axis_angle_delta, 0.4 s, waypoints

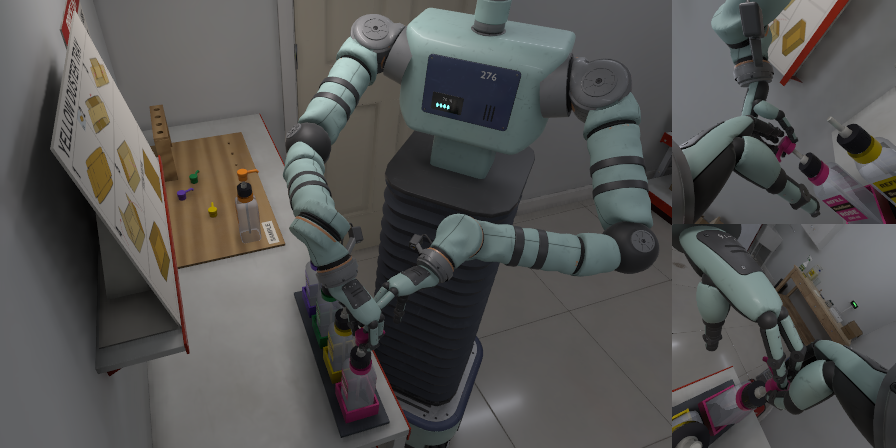R 584 13 217, 3 1 -100, 38 92 2, 15, tips 13 23 104, 17 52 106, 3 49 106. L 535 26 212, 52 -18 -84, -77 32 -55, 81, tips 13 10 103, 18 -89 104, 3 -90 105. Base. Camera 1042 192 879, -68 -34 -65, -46 89 1

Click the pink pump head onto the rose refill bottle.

right position: 0.1 -0.1 -0.6; gripper: 0.1; thumb: 0.1 1.1 -0.3; index: 0.0 -0.8 -0.2; middle: 0.0 -0.4 -0.1
left position: 0.4 -0.2 -1.3; rotation: -0.76 -0.50 -0.42 0.1
base: 0.0 0.0 0.0
